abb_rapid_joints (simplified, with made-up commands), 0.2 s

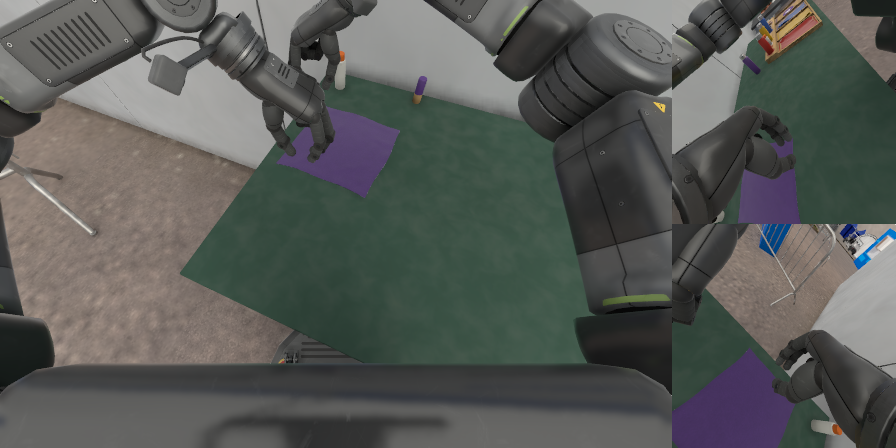R joints 98 12 -80 58 108 -70 -36, 581 40 1002, 0 0 -100, 15 99 0, 20, tips 15 29 124, 24 64 126, 6 65 125, -10 40 66, -21 39 59. L joints 95 40 -76 107 114 -71 -33, 402 57 1003, 0 0 -100, 15 99 0, 20, tips 15 -29 124, 23 -64 125, 6 -64 125, -10 -40 66, -21 -39 60. Torso joints 245. Base. Head 0 57. Camera 104 3 1314, 46 0 -89, 0 -100 0
T_ROB_R: MoveAbsJ [98.0,11.7,-80.0,58.4,108.3,-70.1,-36.5], v10, fine, tool0;
T_ROB_R: g_MoveTo 20.3;
T_ROB_R: Set_thumb [15.2,29.2,124.1];
T_ROB_R: Set_index [23.8,64.3,125.6];
T_ROB_R: Set_middle [6.2,64.7,125.2];
T_ROB_R: Set_ring [-9.6,40.3,65.9];
T_ROB_R: Set_little [-20.9,39.2,59.3];
T_ROB_L: MoveAbsJ [95.3,40.2,-76.5,106.7,113.9,-71.4,-32.5], v10, fine, tool0;
T_ROB_L: g_MoveTo 20.2;
T_ROB_L: Set_thumb [15.2,-29.1,124.2];
T_ROB_L: Set_index [23.5,-64.3,125.3];
T_ROB_L: Set_middle [6.1,-64.5,125.0];
T_ROB_L: Set_ring [-9.9,-40.0,65.7];
T_ROB_L: Set_little [-21.3,-39.4,59.7];
Set_torso [245.1];
Set_base [0.0,0.0,0.0];
Set_head [0.0,57.3];

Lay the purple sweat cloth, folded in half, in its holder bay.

T_ROB_R: MoveAbsJ [98.0,11.9,-80.0,58.7,108.3,-70.0,-36.4], v200, fine, tool0;
T_ROB_R: g_MoveTo 20.1;
T_ROB_R: Set_thumb [14.6,28.9,124.3];
T_ROB_R: Set_index [23.5,64.6,125.1];
T_ROB_R: Set_middle [6.1,65.2,125.2];
T_ROB_R: Set_ring [-9.6,40.4,65.2];
T_ROB_R: Set_little [-21.6,38.9,59.4];
T_ROB_L: MoveAbsJ [95.4,40.1,-76.5,106.8,113.8,-71.4,-32.3], v200, fine, tool0;
T_ROB_L: g_MoveTo 20.1;
T_ROB_L: Set_thumb [14.5,-28.6,124.7];
T_ROB_L: Set_index [23.6,-65.1,124.8];
T_ROB_L: Set_middle [6.1,-64.4,125.0];
T_ROB_L: Set_ring [-10.0,-40.0,65.9];
T_ROB_L: Set_little [-20.9,-39.3,59.3];
Set_base [12.8,25.2,0.5];
